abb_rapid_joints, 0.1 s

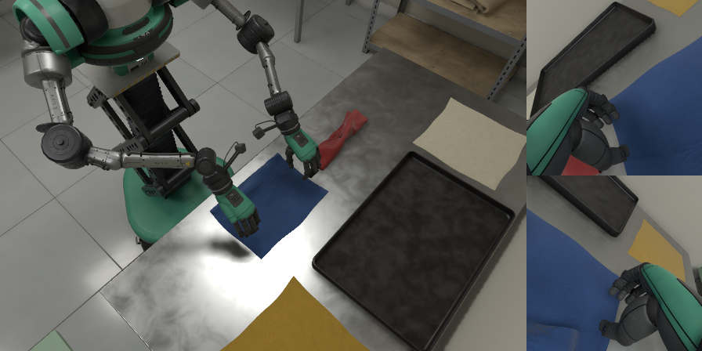R joints 64 32 -74 80 36 -60 54, 615 -122 50, 0 0 -100, 100 1 0, 39, tips 15 20 124, 21 74 125, 4 74 125, -13 75 122, -27 77 110. L joints 50 25 -52 80 25 -66 43, 615 112 49, 1 -3 -100, -100 0 -1, 40, tips 15 -19 124, 21 -75 126, 4 -75 126, -13 -75 122, -28 -77 110. Torso joints 290. Base. Camera 1022 -481 1042, -39 42 -82, 73 68 0
T_ROB_R: MoveAbsJ [64.3,32.1,-73.7,80.2,36.3,-60.3,54.1], vmax, fine, tool0;
T_ROB_R: g_MoveTo 39.4;
T_ROB_R: Set_thumb [14.9,19.7,124.3];
T_ROB_R: Set_index [20.9,74.0,125.4];
T_ROB_R: Set_middle [3.8,74.2,125.3];
T_ROB_R: Set_ring [-12.8,74.8,121.7];
T_ROB_R: Set_little [-27.3,76.6,109.6];
T_ROB_L: MoveAbsJ [49.8,24.9,-51.6,80.3,24.6,-66.2,43.4], vmax, fine, tool0;
T_ROB_L: g_MoveTo 40.4;
T_ROB_L: Set_thumb [14.7,-19.2,124.4];
T_ROB_L: Set_index [21.3,-74.6,125.5];
T_ROB_L: Set_middle [4.1,-74.6,125.6];
T_ROB_L: Set_ring [-12.6,-75.2,121.9];
T_ROB_L: Set_little [-28.0,-77.5,109.7];
Set_torso [290.2];
Set_base [0.0,0.0,0.0];

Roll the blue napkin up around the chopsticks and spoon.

T_ROB_R: MoveAbsJ [65.1,30.2,-73.3,75.7,37.3,-58.8,51.7], vmax, fine, tool0;
T_ROB_R: g_MoveTo 44.8;
T_ROB_R: Set_thumb [14.9,17.7,124.3];
T_ROB_R: Set_index [20.9,76.0,125.4];
T_ROB_R: Set_middle [3.8,76.3,125.2];
T_ROB_R: Set_ring [-12.8,76.8,121.7];
T_ROB_R: Set_little [-27.3,78.6,109.6];
T_ROB_L: MoveAbsJ [51.5,23.0,-51.4,75.7,25.1,-64.5,41.6], vmax, fine, tool0;
T_ROB_L: g_MoveTo 44.9;
T_ROB_L: Set_thumb [14.7,-17.2,124.4];
T_ROB_L: Set_index [21.3,-76.6,125.5];
T_ROB_L: Set_middle [4.1,-76.6,125.6];
T_ROB_L: Set_ring [-12.6,-77.2,121.9];
T_ROB_L: Set_little [-27.0,-78.5,108.7];
Set_base [0.1,-0.1,0.0];
